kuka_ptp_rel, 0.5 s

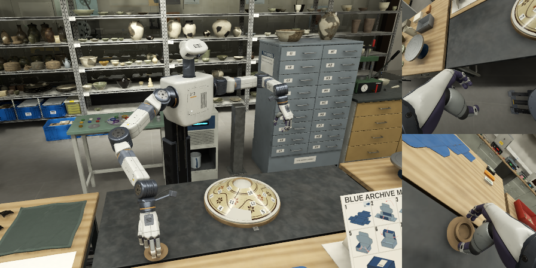R joints 46 65 -57 62 58 -42 34, 594 -618 35, 0 1 -100, 87 -50 -1, 64, tips 15 7 124, 24 86 125, 7 87 125, -10 40 66, -21 39 60. L joints 84 80 -81 116 80 -79 37, 450 368 212, -34 -1 -94, -94 0 34, 51, tips 15 -14 125, 24 -80 125, 7 -80 125, -10 -40 66, -22 -39 59. Torso joints 770. Base. Camera 1319 -1001 849, -70 60 -40, 66 76 -2

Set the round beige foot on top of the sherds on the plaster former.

R: PTP_REL {A1 -0.41, A2 -0.68, A3 -0.03, A4 -0.99, A5 -0.12, A6 0.78, A7 -0.19}
R: GRIP(57.1)
R: SET_thumb({thumb_x -0.1, thumb_y 6.3, thumb_z 0.0})
R: SET_index({index_x 0.0, index_y -5.2, index_z 0.0})
R: SET_middle({middle_x 0.0, middle_y -5.2, middle_z 0.0})
L: GRIP(51.4)
